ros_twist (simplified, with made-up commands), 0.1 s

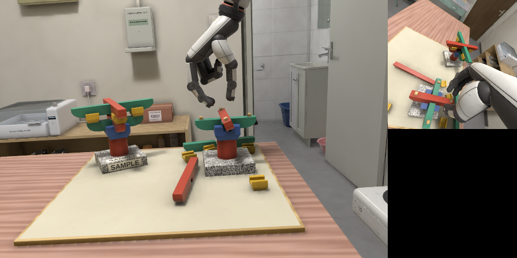R 550 -79 185, -22 7 -97, 93 -28 -23, 33, tips 21 39 177, 34 93 178, 9 94 178, -14 57 93, -30 55 85. Base. Camera 611 768 324, 1 -97 -25, -100 1 -6

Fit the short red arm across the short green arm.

twist: {linear: {x: 0.003, y: -0.025, z: -0.038}, angular: {x: 0.05, y: 0.13, z: 0.70}}
gripper: {position: 0.033}
thumb: {thumb_x: 0.000, thumb_y: 0.000, thumb_z: 0.000}
index: {index_x: 0.000, index_y: 0.000, index_z: 0.000}
middle: {middle_x: 0.000, middle_y: 0.000, middle_z: 0.000}
ring: {ring_x: 0.000, ring_y: 0.000, ring_z: 0.000}
little: {little_x: 0.000, little_y: 0.000, little_z: 0.000}
cmd_vel: {linear: {x: 0.000, y: 0.000}, angular: {z: 0.00}}
